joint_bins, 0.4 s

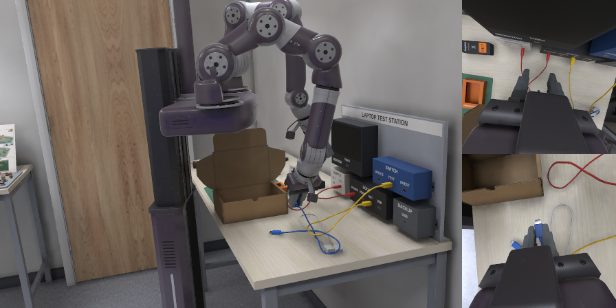R joints -6 58 47 89 -87 -33 -24, 258 -44 86, -23 52 -82, 92 40 -1, 16. L joints -25 18 63 100 44 -28 0, 376 125 203, 43 17 -89, 34 -94 -1, 39. Torso joints 908. Base. Camera 219 -1294 540, -12 97 -22, 99 11 -7

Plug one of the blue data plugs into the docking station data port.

132 111 140 129 197 111 141 1 128 128 128 128 128 128 128 106 128 128 128 128
